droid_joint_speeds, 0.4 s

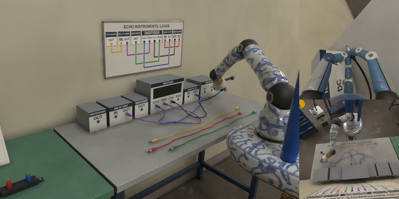R joints 32 58 8 76 83 -39 117, 635 -455 946, 29 -78 -55, -21 51 -83, 2, tips 0 -3 143, 11 4 145, -11 3 144. Torso joints 567. Base. Camera -330 1025 1435, 72 -61 -33, -64 -77 2

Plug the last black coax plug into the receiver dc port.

[0.22, -0.25, 0.03, 0.50, -1.23, 0.52, 0.66, 1.00, 0.000, 0.000, 0.000, 0.000, 0.000, 0.000, 0.000, 0.000, 0.000, 0.000, 0.000, 0.000, 0.000]
